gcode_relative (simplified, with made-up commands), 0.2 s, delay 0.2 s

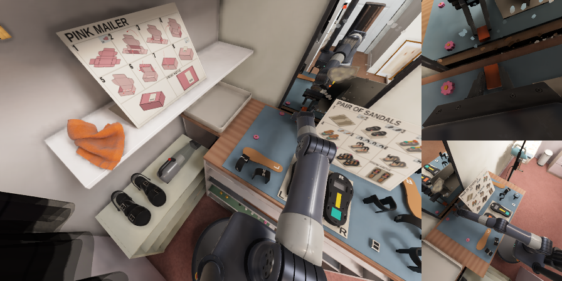R 901 95 28, 75 -1 -66, -1 -100 0, 33. Base. Camera 2 196 707, 48 34 -81, 58 -82 0

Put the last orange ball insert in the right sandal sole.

G91 G1 X-36.3 Y-0.1 Z12.1 A0.7 B2.1 C-3.3 S0.2
